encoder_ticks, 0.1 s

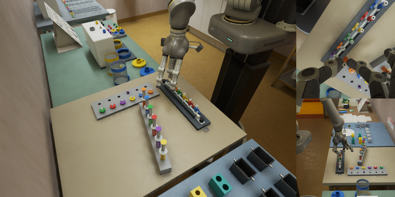R joints -25 18 -14 137 7 27 -52, 422 82 137, 4 3 -100, 71 70 5, 7, tips 0 -18 175, 30 95 176, 0 13 178, -30 100 174. Torso joints 869. Base. Camera 727 634 599, -22 -68 -70, -94 34 -4
1767,2254,1892,3606,2126,2359,1452,7,0,-18,175,30,95,176,0,13,178,-30,100,174,869,0,0,2048

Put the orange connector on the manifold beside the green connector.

1809,2301,1935,3614,2176,2302,1414,0,0,-11,173,30,95,176,0,2,174,-30,100,175,869,0,0,2048
